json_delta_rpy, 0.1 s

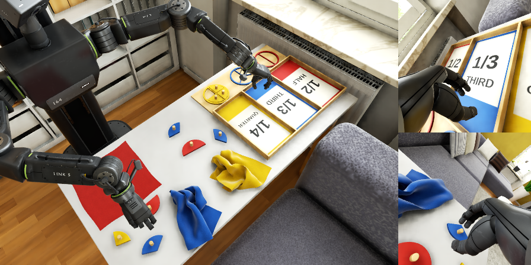R 679 -81 93, -1 0 -100, 100 -3 -1, 31, tips 13 17 105, 20 60 105, 5 60 105, -8 34 56, -18 33 50. L 557 595 70, -1 5 -100, -62 -78 -3, 29, tips 12 -19 105, 20 -59 105, 5 -60 105, -8 -34 55, -18 -33 50. Base. Camera 1024 -132 926, -45 37 -81, 68 73 -5

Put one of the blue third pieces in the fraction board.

{"right": {"position": {"x": 9.2, "y": -5.2, "z": -3.1}, "rotation": {"roll": 0.1, "pitch": -0.2, "yaw": -0.2}, "grip": 0.35, "thumb": {"thumb_x": 0.0, "thumb_y": -3.0, "thumb_z": 1.3}, "index": {"index_x": 0.0, "index_y": 1.8, "index_z": 0.4}, "middle": {"middle_x": 0.0, "middle_y": 1.3, "middle_z": 1.0}, "ring": {"ring_x": -0.5, "ring_y": 0.0, "ring_z": 0.9}}}
